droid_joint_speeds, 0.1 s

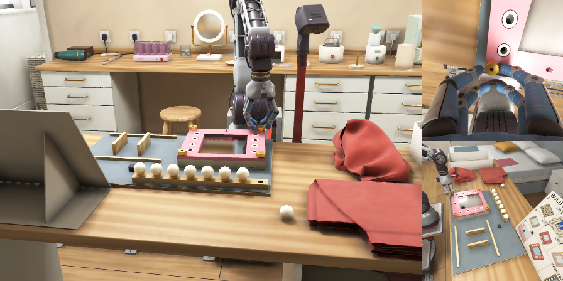R joints -13 -25 143 1 62 91, 520 48 870, 0 1 -100, 19 -98 -1, 29, tips 18 -23 147, 18 22 147, -18 13 144, -18 -13 144. Torso joints 180. Base. Camera 1786 86 1314, -92 -15 -37, -15 99 -2

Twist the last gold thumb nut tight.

[0.18, 0.07, -0.04, 0.00, -0.01, -2.27, 0.78, 0.000, 0.010, -0.012, 0.000, 0.000, 0.000, 0.000, 0.009, -0.004, 0.000, 0.000, 0.000, 0.000, 0.000, 0.000, 0.00]
